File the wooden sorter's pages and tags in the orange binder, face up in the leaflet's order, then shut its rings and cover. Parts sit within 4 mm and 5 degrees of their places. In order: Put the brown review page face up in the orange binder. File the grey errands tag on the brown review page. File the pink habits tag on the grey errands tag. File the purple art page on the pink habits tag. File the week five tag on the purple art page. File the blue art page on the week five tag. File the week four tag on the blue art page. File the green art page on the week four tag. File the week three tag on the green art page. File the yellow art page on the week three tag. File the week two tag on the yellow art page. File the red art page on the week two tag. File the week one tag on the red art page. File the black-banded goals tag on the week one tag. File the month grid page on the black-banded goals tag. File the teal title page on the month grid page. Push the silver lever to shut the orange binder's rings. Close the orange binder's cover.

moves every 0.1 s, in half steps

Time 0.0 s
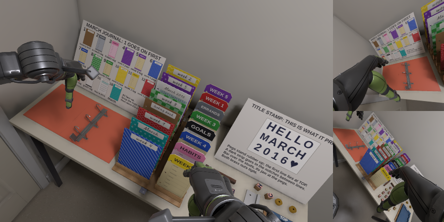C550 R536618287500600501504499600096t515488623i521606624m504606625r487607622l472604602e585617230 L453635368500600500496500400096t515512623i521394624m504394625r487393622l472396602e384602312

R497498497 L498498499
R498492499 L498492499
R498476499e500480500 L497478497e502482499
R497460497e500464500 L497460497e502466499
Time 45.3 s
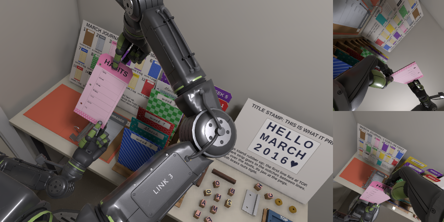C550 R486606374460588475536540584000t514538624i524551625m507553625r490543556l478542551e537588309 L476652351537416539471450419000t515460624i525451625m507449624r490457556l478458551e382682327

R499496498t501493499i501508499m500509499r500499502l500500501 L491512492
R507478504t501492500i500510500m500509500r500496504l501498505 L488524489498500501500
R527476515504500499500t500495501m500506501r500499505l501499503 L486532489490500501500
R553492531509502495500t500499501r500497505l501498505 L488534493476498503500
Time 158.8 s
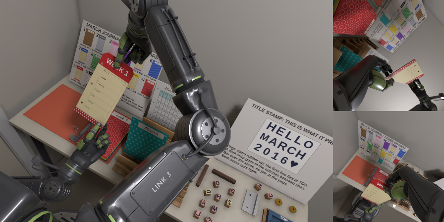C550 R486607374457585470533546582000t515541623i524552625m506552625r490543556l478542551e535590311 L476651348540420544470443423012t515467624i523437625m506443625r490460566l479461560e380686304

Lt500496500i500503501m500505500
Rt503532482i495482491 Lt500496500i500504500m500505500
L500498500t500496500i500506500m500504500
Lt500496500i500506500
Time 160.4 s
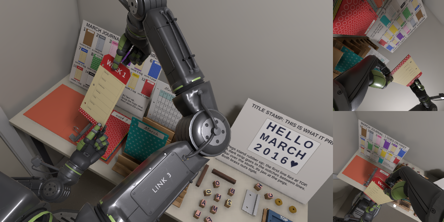C550 R486608374457585470533546582002t515538624i523555626m506553625r490543556l478542551e536591311 L476651348540419544470443423000t515459623i518448624m506450625r491460559l479460554e379686304

R504486501t500492500i500509500m500510500r500498504l501498503 L490518488498500501500e490498503
R518472505t500492500i500508499l500499503 L485528486494500500500
R548484501505500494500t500496500i500504500r500498507l500499504 L486534489484500501500t501467482i494514493m498516490r499499499l500499499
R578508490507500490500r500500504l500499502 L491536496473500502500
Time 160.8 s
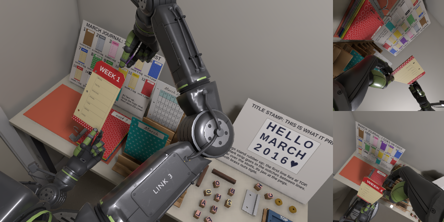C550 R494605374460587472535543583017t515531624i523563625m506562625r490541561l478541555e537589310 L473658346540424551471436429000t518460624i523448625m506451625r490459557l479459552e377686302

R594526481509500489500r500500502l501498504 L496532501468500503500
R597538476509500489500r500500502 L497530503466500506500t501468482i499518491m498514491r500499499l500499499
R595542475509500489500r500500502l501499503e551524437 L497528503466500504500
R591542476511500486500r500500502e545524439 L495528506466500504500
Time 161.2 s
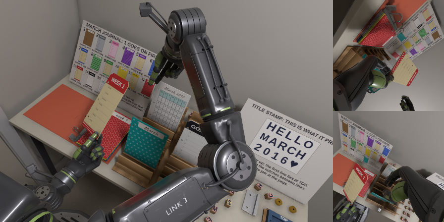C550 R516614369467592478538534586016t515531624i523562625m506562625r490541564l479539558e547595298 L473666347543441569474419447000t519459623i520446625m506452624r490458556l478458551e376686294

R589540476511500486500r500500502l500500502e540530438 L493528506466500504500t499468483i499519491m498513492r500499499
R589542476509500489500e536532437 L493528506468500503500
R591542476509500489500r500499501e532530437 L493528506466500504500
R593542475511500486500e527526436 L495528506466500504500t497468482i496516492m498514491
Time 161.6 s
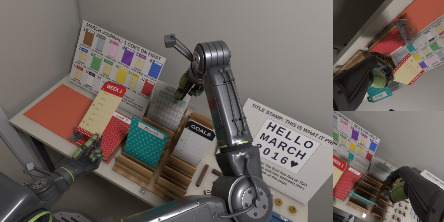C550 R536624364475596485541524588016t515531624i523562625m506562625r490540566l478539560e555601284 L472674349544462581477407470000t519460624i525448625m507451625r490457555l478458551e377684289

R593542475511500486500e522522439 L495528506466500504500
R591542476509500489500e518524441 L495528506468500503500
R587546477509500489500e516524441 L494526508468500503500t497467482i495514493
R577550480509500489500 L494528508466500504500
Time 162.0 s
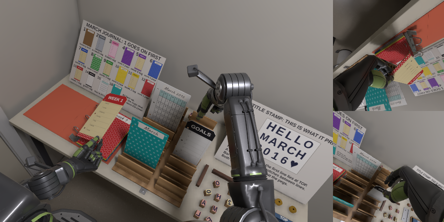C550 R555633360483598492542515589016t515531624i523562625m506562625r490540566l478539560e559606270 L472680351545483588480403491000t518459624i524447625m506451625r490457555l478458551e380685286

R548542486506500492500 L496538507468502503500
R517526493 L496546507471502502500i498518491
R499514498 L495540506482500501500
R496506499 L496528501t497469482
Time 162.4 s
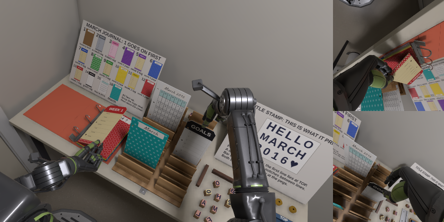C550 R562640358486599494543511590016t515531624i523562625m506562625r490540566l478539560e560609266 L471691353545502589482402512000t518459624i524447625m506451625r490457555l478458551e381685287

R498500499 L498516499498500501500t496468482i496515493
L498506499
L498500499
hold
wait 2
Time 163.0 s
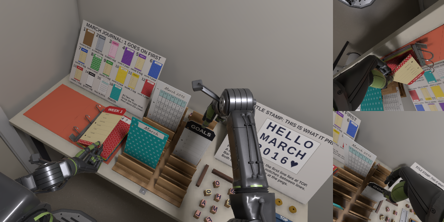C550 R562640358486599494543511590016t515531624i523562625m506562625r490540566l478539560e560609266 L471693353546503589482402512000t517459623i522447624m506450625r490457555l478458551e381685287

hold
R496496499
hold
R496496499 Lt496468482m499516490
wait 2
L498498499501502504500
L497498497505504509500
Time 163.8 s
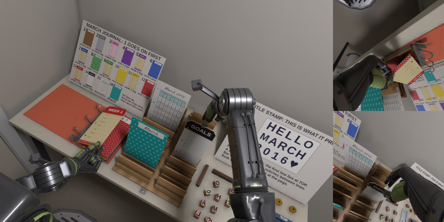C550 R562640358486599494543511590016t515531624i523562625m506562625r490540566l478539560e560609266 L471693352546503589484402512000t516459623i522447624m506450625r490457555l478458551e381685287

L496496495508506514500
L494496495509508518500
L500498500506506515500
L507500502505504509500t495468482
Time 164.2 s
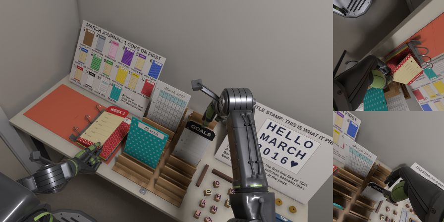C550 R562640358486599494543511590016t515531624i523562625m506562625r490540566l478539560e560609266 L472693352550504586496400506000t516459623i522447625m506450625r490457555l478458551e382685288

L505500503
L500500500
hold
L498498499
R498498499
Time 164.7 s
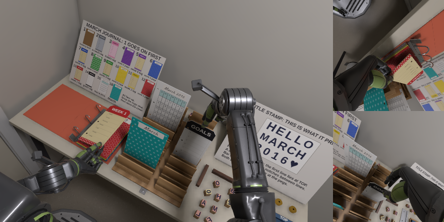C550 R562640358486599494543511590016t515531624i523562625m506562625r490540566l478539560e560609266 L472693352551503586497400506000t516459623i522447625m506450625r490457555l478458551e382685289

R496506499502502499500 L494504502501500502500
R494516495 L488508503501498504500t494468482
R494522493 L488508501503498503500
R494524495 L490508501e492502507
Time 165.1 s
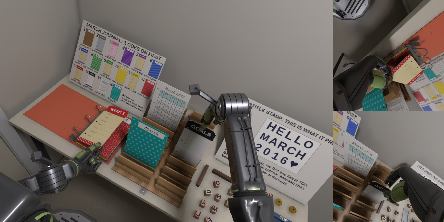C550 R561644358487599495544511589016t515531624i523562625m506562625r490540566l478539560e560611264 L471695353550504587499400505000t516459623i522447625m506450625r490457555l478458551e382685289

R494520495 L494508502
R495516497 L496506501499500498500
R497508497 L496502499495500491500
R497502497 L494500500491500484500
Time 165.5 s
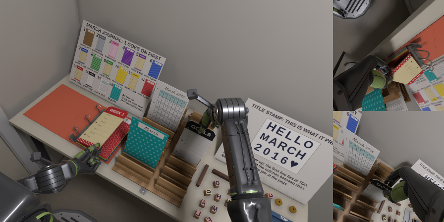C550 R561648357487599495544511589016t515531624i523562625m506562625r490540566l478539560e560612263 L470696353550504587495400507000t516459623i522447625m506450625r490457555l478458551e380685290

R496498499502500499500 L492498502488500474500
L493496504487498470500e469500515
R498496499 L496496501490500480500t493468482i498514493m499516489e478500519
hold
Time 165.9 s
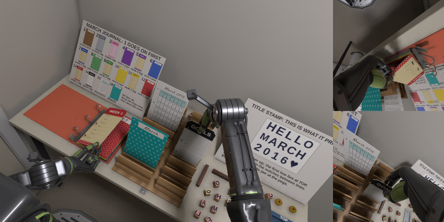C550 R561648357487599496544510589016t515531624i523562625m506562625r490540566l478539560e560612263 L469696354550503587479403515000t516459623i523448624m506450625r490457555l478458551e375685292

L498498501499500498500
L498498499i497512495
hold
hold
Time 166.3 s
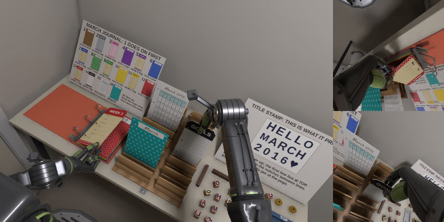C550 R561648357487599496544510589016t515531624i523562625m506562625r490540566l478539560e560612263 L469696354550503587479403515000t515459623i524447625m506450625r490457555l478458551e374685292

hold
R496500501t500504500i501495500m500496500 L498498499499500496500t496483493i498506497m500509495
R496502499 L498498499496500493500t501500500i501500500m500501500
Ri500495500m500496500 L497498497495500489500t500502500i500498500m500498500e488500508
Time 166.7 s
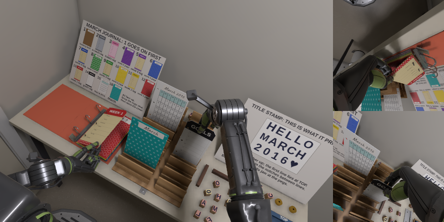C550 R561648357487599496544510589009t515534624i524558626m506559625r490540566l478539560e560612263 L469696354550503587475405517000t517461624i524447625m507449625r490457555l478458551e374685292

R498500499t500503500i500494500m500496500 L493496490494500485500t499504500i501496500m499496500e479500512
Rt500503500i500495500m500496500 L482490468495500489500t498509500i500489500m500486500r500501502l500501501e468496503
Rt500503500i500494499m500496500 L475482451496500493500t499517500i500485501m500482500r500502506l501502505
Rt500503500m500496500 L482460466501500496500t499512501r500501504l500501503
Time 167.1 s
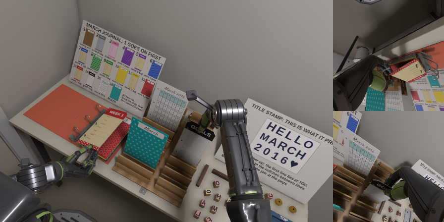C550 R561649357487599496544510589001t515537624i524552625m506554625r490540566l478539560e560612263 L466693346550502587469407521024t515473624i524434625m506433625r490459559l478460554e367684292

R497496497t500504500i500497500m500496500 L492440488506498498500t500507500m500493500r500503504l501502506
R498492501t501512496i498494498m500496498r500500499l501500499 L502440499519498501500m500499500r500501505
R499484502t503525489i496487494m499490494r500500497l501500497 L505452503529496500500
R502462506t505534481i495482490m499485490 L505464503535494498500l500500502
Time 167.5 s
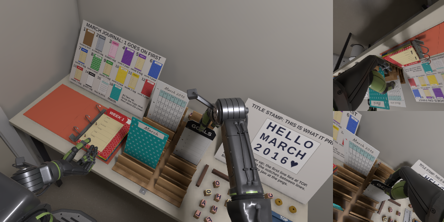C550 R561647358487599495544510589000t515540624i524551625m506552624r490540564l479539558e560612263 L467681346548488587468405505031t515476624i524430626m506430625r490460564l479461558e369684289

R502436508r500500497l501500497 L506472500537494498500r500500502
R503414510t505533482i495480491m499484491r500500497l501501497 L506476500537496498500l500500501e502500499
R504400513t505532483i496479490 L504476501537496498500r500500501e502502506
R506394515r500500497l500500498e494456535 L505476503537496500500e504502507
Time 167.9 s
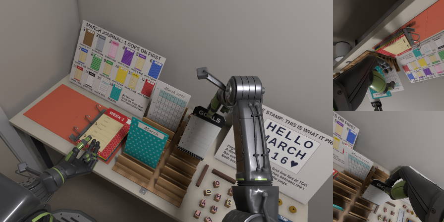C550 R562628360486599496543510590000t516541623i524551626m507552625r490540561l479540555e560607269 L468675347545464582467408478031t515476624i524430626m506430625r490460566l479461559e370684288

R506392515i495480490r500501497l500500498 L507476502535496500500e507502510
R503394516 L505476503535496498500
R494398516 L504476501537494498500
R467408516497500503500m497484490r500501498l500501498 L504476501537494500500
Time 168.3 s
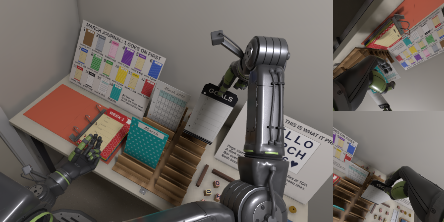C550 R562606363486599496543510590000t516541623i523551626m507552625r490541558l479540553e557596278 L470669347542442570467419452031t515476624i524430626m506430625r490460566l479461559e371685291

R439424518493502506500 L505474503535496498500
R415450516490500509500 L506476505535496498500
R402472514491500511500r500501499l500501499 L506476505537496498500
R398482513491500511500e477480536 L505474503537496500500
